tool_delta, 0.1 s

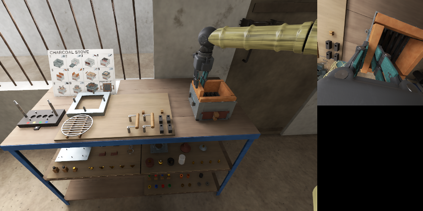R 215 426 705, -1 100 1, 100 1 7, 20. Base. Head -9 39. Camera 618, 0 64 77, 100 0 0

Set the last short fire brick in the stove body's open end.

R500500505500500500480 B500500500 E501500
